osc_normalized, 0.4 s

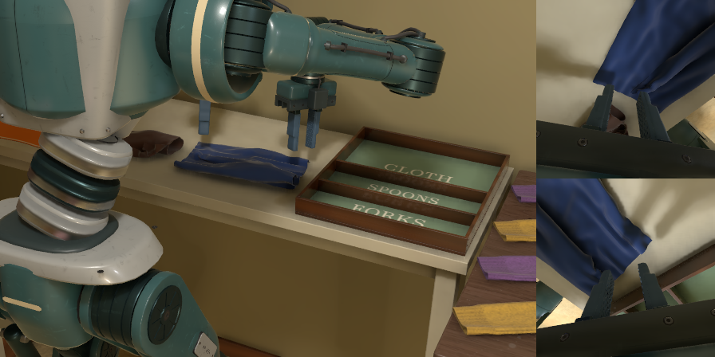R 441 -188 60, -15 1 -99, 84 -53 -13, 32. L 445 22 57, -15 1 -99, -90 -41 13, 30. Base. Camera -886 -650 719, 82 33 -46, 38 -93 1

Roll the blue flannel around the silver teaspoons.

[0.075, 0.006, -0.065, -0.043, -0.175, -0.327, 0.41, 0.060, 0.010, -0.061, 0.015, -0.166, 0.321, 0.34, 0.000, 0.000, 0.000]
